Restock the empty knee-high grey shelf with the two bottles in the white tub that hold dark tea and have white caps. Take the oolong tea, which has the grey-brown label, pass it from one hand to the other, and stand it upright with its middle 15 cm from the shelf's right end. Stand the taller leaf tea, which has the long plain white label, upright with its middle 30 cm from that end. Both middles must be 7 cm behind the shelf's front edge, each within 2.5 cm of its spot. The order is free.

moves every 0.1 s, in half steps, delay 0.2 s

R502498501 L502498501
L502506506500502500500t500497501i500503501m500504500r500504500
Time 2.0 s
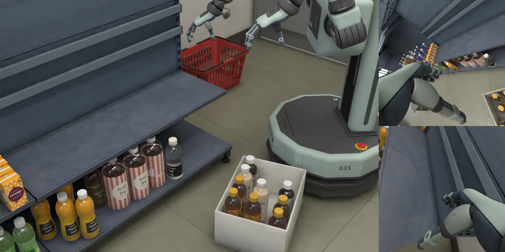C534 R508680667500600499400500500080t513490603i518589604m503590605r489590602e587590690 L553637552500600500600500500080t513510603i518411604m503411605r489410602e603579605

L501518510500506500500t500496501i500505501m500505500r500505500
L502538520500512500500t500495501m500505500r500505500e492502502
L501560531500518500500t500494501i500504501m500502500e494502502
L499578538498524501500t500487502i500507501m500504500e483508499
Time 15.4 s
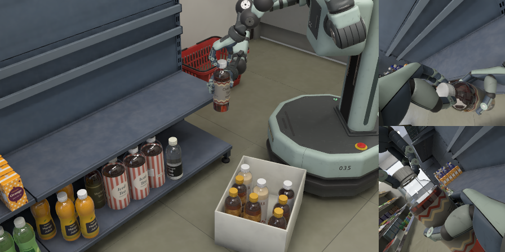C534 R525706615510500401401500490054t513507604i518574605m503574605r489575602e558664710 L525683617500600500599500485026t513483605i518445605m503442606r489451602e598583615

hold
L502498501t500486497i499507498m500506498r500502499
R501496502 Lt501500500i500501500m500501500r500501500e497500490
L502496501t500501500i500499500m500499500r500499500e499498482
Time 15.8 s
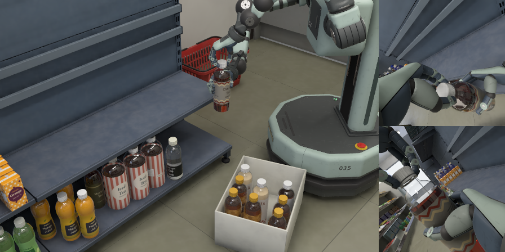C534 R525706615510500401401500490053t513507605i517573605m503573605r489574602e558665710 L525683617500600500599500485026t513483605i518445605m503442606r489451602e598583615

R500494500 L502494499e498498480
R502492499 L502494499t500499500i500499500m500499500r500498500e498498486
Lt500500499i500499500m500499500r500498500
L502488501t500504499i500495499m500495499r500495500
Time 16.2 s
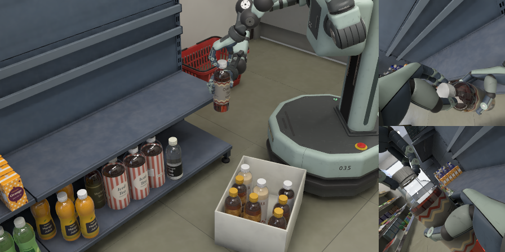C534 R525706615510500401401500490053t512507604i517573605m503573605r489574602e558664711 L525683617500600500599500485030t513485605i518443605m503441606r489450602e598583612

L502476499t500506499i500490499m500493499r500492500
L508460493t500507500i500488500m500490499r501486500
L521446481t500507501i500488501m500490500r500483500
R497494505 L537454462t500508501i500489501m500489500r501486500
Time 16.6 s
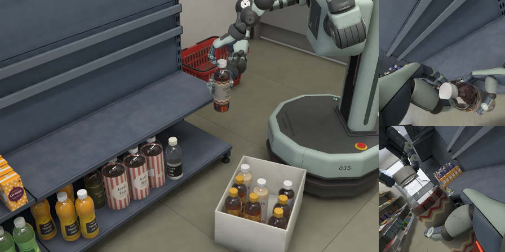C534 R525705615510500401401500490053t512507604i517573605m503573605r489574602e558664711 L525681617500600500599500485035t513487604i518440605m503438606r489446602e600582611

R489494514501502502500 L552482436500502500500t500510500i500489500m500489500r500484500e537484464
R475496526502508501500 L555510419500504500500t500511500i500489500m500489500r500486499e521490450
R460496541502512499500 L546526409500506500500r500489499e503498432
R448496557500516500500 L536532406500506500500t500504500e490506419
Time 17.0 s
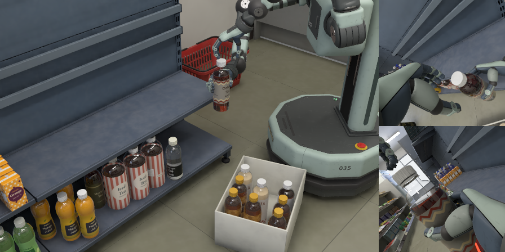C534 R524705616510500400400500490053t512507604i517573605m503573605r489574602e558664711 L532673609500600500599500484060t513497605i518424606m503424605r490427603e609577606

R440496566500518500500 L530534403500506500500
R437496569500520500500 L530534405500506500500e485516427
R434494572500522500500 L534534404500506500500e476518453
R437496569500520500500 L541532408e468518470
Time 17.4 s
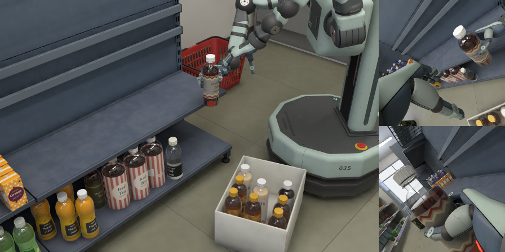C534 R515705625500500400400500500053t512507604i517573605m503573605r489574602e558663717 L539678591500600500598500481076t512505605i518416606m503417605r490416602e610578589

R438496566501520502500 L549532414498504501500e465520473
R448504557500516500500 L559540424498506501500e457526469
R459512546500512500500 L563552437e450536459
R473518529 L563568452499504498500e460544437
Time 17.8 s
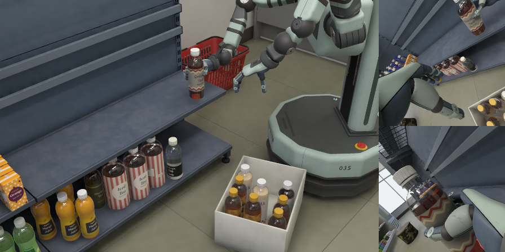C534 R501705640486500401401500514053t512507604i517573605m503573605r489574602e560663723 L547685571500600500597500477075t512505605i518416606m503417605r490416602e604581581

R489518514 L559580466499504498500e475552418
R501512502502502499500 L556586479500504500500e484562411
R502502499t504526496 L552590493500504500500
L552592501500504500500
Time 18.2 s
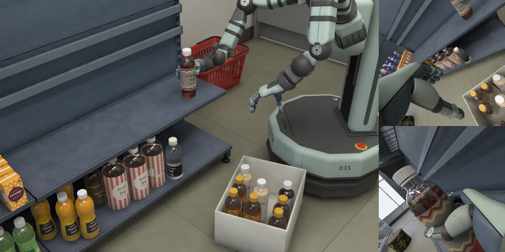C534 R493709649479500402402500521053t512507604i517573605m503573605r489574602e561666724 L561700558500600500596500473075t512505605i518416606m503417605r490416602e597590568

L550592506500504500500
L548592507498504501500
L546594507498504501500e528598421
L542596508500504500500e541602427
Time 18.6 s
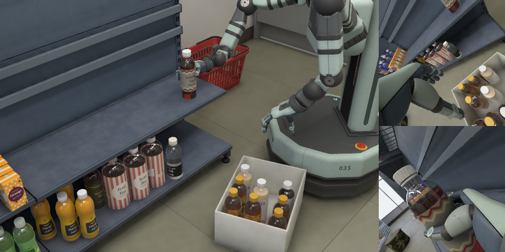C534 R493710648478501402402500522053t512507604i517573605m503573605r489574602e561667724 L572720558500600501596500471075t512505605i518416606m503417605r490416602e595607549

L536598508500504500500e546606438
L527598507500504500500
L516598506
L509588503
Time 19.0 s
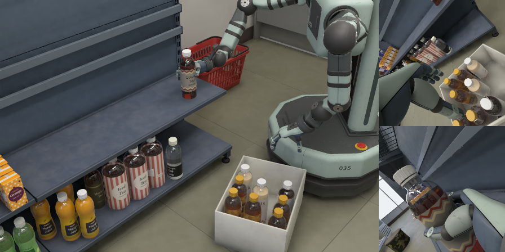C534 R493710648478501402402500522053t512507604i517573605m503573605r489574602e561667724 L580741559500600500595500468075t512505605i518416606m503417605r490416602e603629534

L504574501
L500554500
L500534500
L498516501
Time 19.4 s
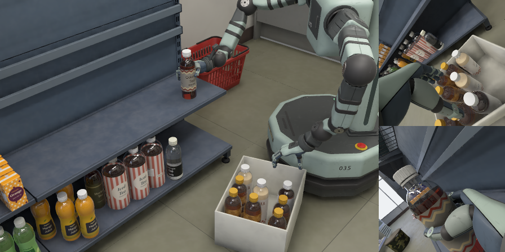C534 R493710648478501402402500522053t512507604i517573605m503573605r489574602e561667724 L583760559500600500594500467075t512505605i518416606m503417605r490416602e619649526

L499506502
hold
hold
hold
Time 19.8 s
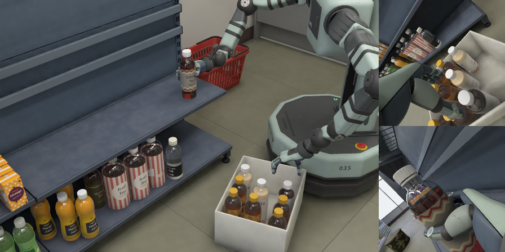C534 R493710649478501402402500522053t512507604i517573605m503573605r489574602e561667724 L582766559500600500594500467075t512505605i518416606m503417605r490416602e634658526

hold
hold
L501496502
hold
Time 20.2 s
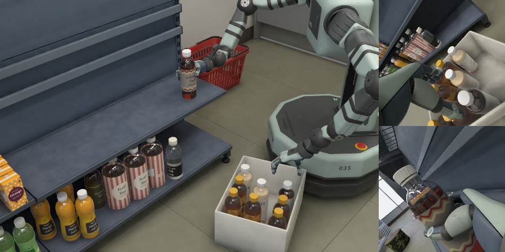C534 R493710648478501402402500522053t512507604i517573605m503573605r489574602e561667724 L582766559500600500594500467075t512505605i518416606m503417605r490416602e634658526

L500496500
hold
hold
hold
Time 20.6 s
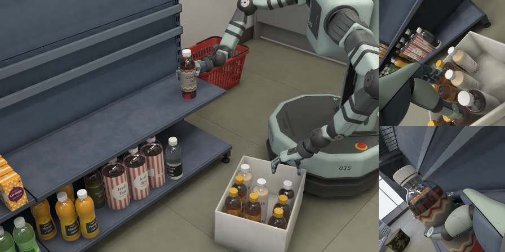C534 R493710648478501402402500522053t512507604i517573605m503573605r489574602e561667724 L582766560500600500594500467075t512505605i518416606m503417605r490416602e633658526

R501498504
R500500506
R498500509
R498500509
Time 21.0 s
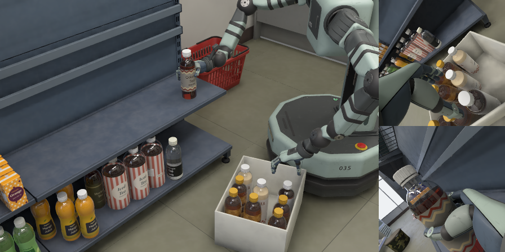C534 R493710648478501402402500522053t512507604i517573605m503573605r489574602e561667724 L582765559500600500594500467075t512505605i518416606m503417605r490416602e633658526

R500500508
R500500508
R500502506
R501504502
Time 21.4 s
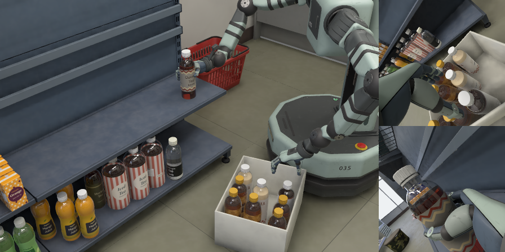C534 R492711650478501402402500522053t512507604i517573605m503573605r489574602e561668724 L582765559500600500594500467075t512505605i518416606m503417605r490416602e633658526

R502506499
R502506499
R501508502
R501510502
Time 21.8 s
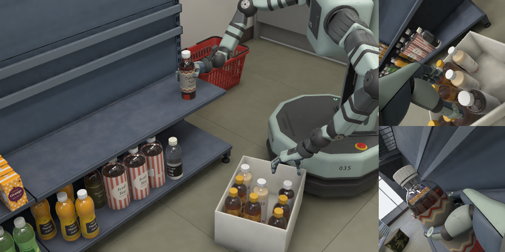C534 R492712651478501402402500522053t512507604i517573605m503573605r489574602e561669724 L582765559500600500594500467075t512505605i518416606m503417605r490416602e633658526

R502496501500500500500
hold
Rt500527495i500485499m500493499r500496500
hold
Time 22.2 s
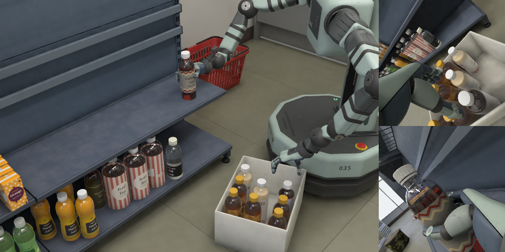C534 R492713651478501402402500522053t514507605i517573605m503572605r489573602e562670724 L582765559500600500594500467075t512505605i518416606m503417605r490416602e633658526

hold
hold
R501498502t500520498i501489500m500495500r500497500 L504508499t500499500i499501500m500502500r500503500
Rt500507500i500496500m500498500r500499500 L504524499t500495500i499504500m500505500r500506500
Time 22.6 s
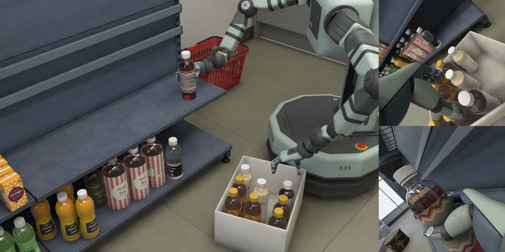C534 R492713651478501402402500522053t513507604i517573605m503572605r489573602e562670724 L582765559500600500594500467075t512505605i518416606m503417605r490416602e633658526

Rt500499500i500501500m500501500r500501500 L506542500t500492500i500508500m500508500
L507554502t500491500i500510500m500505500r500506500
Rt501501500i500501500m500501500r500501500 L507554502t500497500i500503500m500505500r500506500
Rt501501500i500501500m500501500r500501500 L507544502t500497500i500503500m500504500
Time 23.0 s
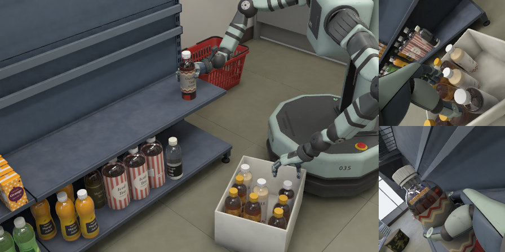C534 R492712651478501402402500522056t513504604i517573605m503573605r489574602e562670724 L583771559500600500594500467067t513500605i517420606m503421605r490421602e641665528

Rt501499500i500503500m500503500r500503500 L504530501t500498500i500500499m500501500
Rt501494500i500507500m500506500r500506500 L504518501t500489500i500505500m500502500
Rt500491500i500509500m500509500r500509500 L502508501t500499500i500500499
Rt500489499i500509500m500511500r501511500 Lt500498500i500503500m500502500
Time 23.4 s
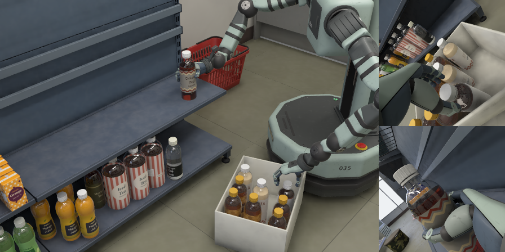C534 R492712651478501402402500522060t513503604i517576605m503575605r489576602e562670724 L584780559500600500594500467057t513496605i518426606m503426605r490427602e646676533

Rt500487497m501510500r501507500 Lt500504500i500499500m500501500
Rt500494499i500505499r501506500 L500498500
Rt500498500 Li500499500
hold
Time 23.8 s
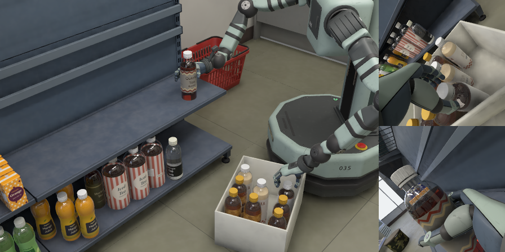C534 R492712651478501402402500522080t513493604i517586605m503585605r489586602e562670724 L585782559500600500594500467051t513492605i518428605m503427605r490427602e646677534

L500498500
L499498498
hold
hold
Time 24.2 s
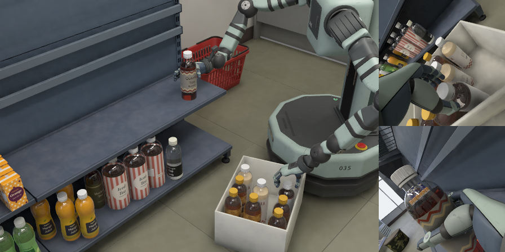C534 R492712651478501402402500522080t513489603i517589604m504589605r490590602e562670724 L585782559500600500594500467054t513494605i518427605m503427605r490427602e646677534

hold
R503498511 Lt500499500i500504500m500504500r500504500
R506498525 Lt500497500i500505500m500505500r500505500
R509498545 Li500505500m500505500r500505500
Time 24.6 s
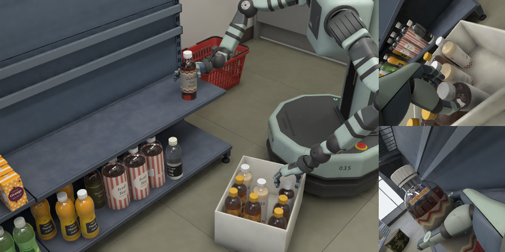C534 R492712651478501402402500522080t513489603i517589604m504589605r490590602e562670724 L584782559500600500594500467054t513494605i518427605m503428605r490427602e646677534

R516498562 Li500505500m500505500r500505500
R524496579 Lt500497500i500505500m500505500r500505500
R532490586 Li500505500m500505500r500505500
R546476578 Lt500497500i500505500m500505500r500505500
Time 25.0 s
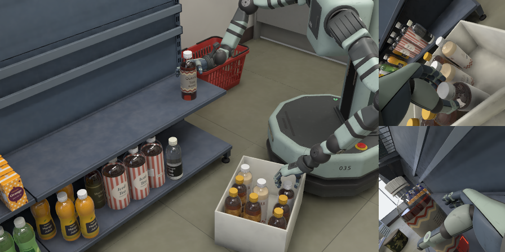C534 R495712661478501403403500522080t513489603i517589604m504589605r490590602e563668730 L584782559500600500594500467045t513491605i517434605m503434605r490433602e646677533

R559466564 Lt500497500i500505500m500505500r500504500
R557464545 Lt500496500i500505500m500505500r500504500
R550470533 Lt500495500i500505500m500505500r500504500
R535480521 Lt500495500i500505500m500505500r500504500
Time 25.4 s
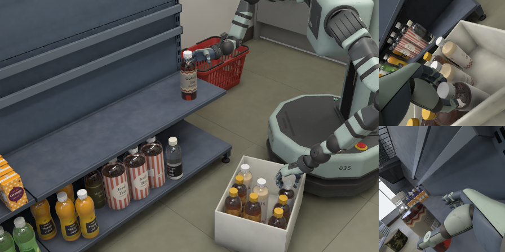C534 R503708676478501403403500522080t513489603i517589604m504589605r490590602e567661743 L584782559500600500594500467037t513489605i517439605m503439605r490438602e646677534

R523486514 Lt500494500i500505500m500501500r500504500
Lt500494500i500505500m500499500r500504500
Lt500494499i500502499m500502499r500505500
Lt501485497i500508498m500507498r500506500
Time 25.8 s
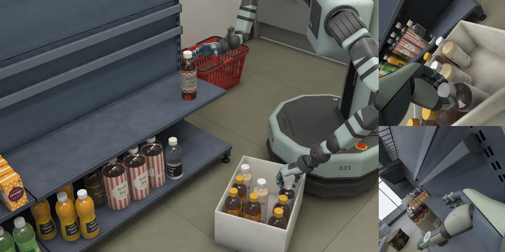C534 R511704681478501403403500522080t513489603i517589604m504589605r490590602e571656749 L584782559500600500594500467027t513484605i518444606m503443606r490443602e646677534

Lt501481494i500511496m500508497
R502498501 Lt501482495
Lt501481495i499512497m501509498r500502500
Lm501509498
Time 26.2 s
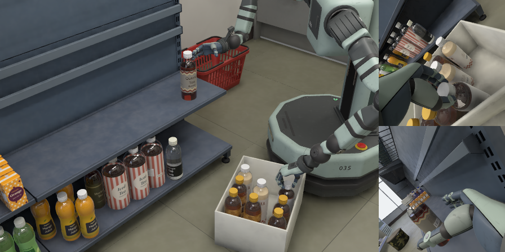C534 R511704681478501402402500522080t513489603i517589604m504589605r490590602e571656750 L584782559500600500594500467024t513481605i518444605m503443605r490449602e646677534

L500496500t502480494i499512496
L502486499500502500500
L502470499500504500500t502479494i499513496m501509497
L500446500498506501500t502476493i499514495m501510496
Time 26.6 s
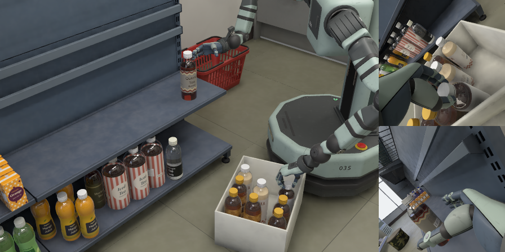C534 R512704681478501402402500522080t513489603i517589604m504589605r490590602e571656750 L585781559500600500594500467024t513481605i518445605m503444606r490451602e646677533

L498428499498508501500t502474492i499516495e462424470
L498428499500510500500t502474491e439414470
L499436502500510500500e389408477
L500442506500508500500m500511495e349410491
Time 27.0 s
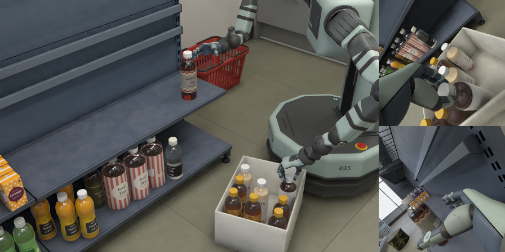C534 R512704681478501402402500522080t513489603i517589604m504589605r490590602e571656750 L584770559500600499593500462024t513481605i518445605m504444606r490451602e642666529

L499436504500508500500e348412514
L498416501500512500500e371408530
L498396499500514500500
L496386495499514502500
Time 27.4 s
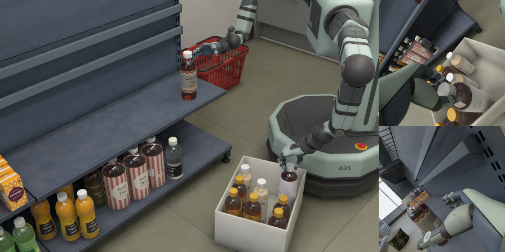C534 R511704681478501402402500522080t513489603i517589604m504589605r490590602e571656750 L585760560500600500590500457023t513481605i518445606m503444606r490451602e615647527

L498386499498516501500
L493388498500516500500
L485390498500514500500
L472394498500512500500
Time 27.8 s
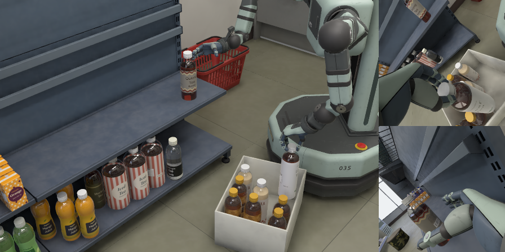C534 R512704681478501402402500522080t513489603i517589604m504589605r490590602e571656750 L584735559500600500584500446023t513481605i518445606m503444606r490451602e599625537

L461398497500510500500
L451404496e487430577
L441410497e491442574
L430418498e499450565
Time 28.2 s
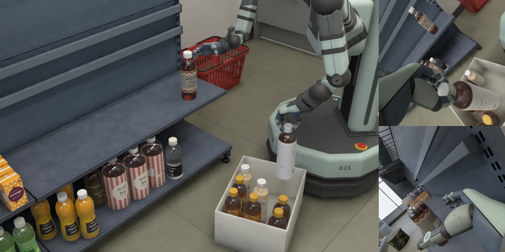C534 R512704681478501402402500522080t513489603i517589604m504589605r490590602e571656750 L578716559500600500580500440023t513481604i518445606m503444606r490451602e594605552

L423424500
L417432510
L413440522
L412448533501498502500
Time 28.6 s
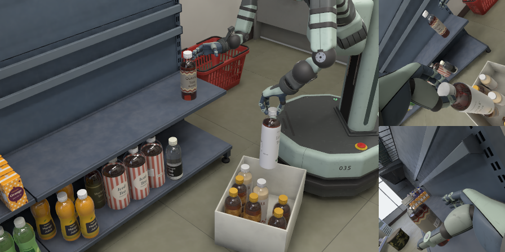C534 R512704681478501402402500522080t513489603i517589604m504589605r490590602e571656750 L562697558501600500580500440023t513481604i518445606m503444606r490451602e593593567

L410456542501494502500
L412464549498492501500
L415472557498490501500
L416476563501490502500
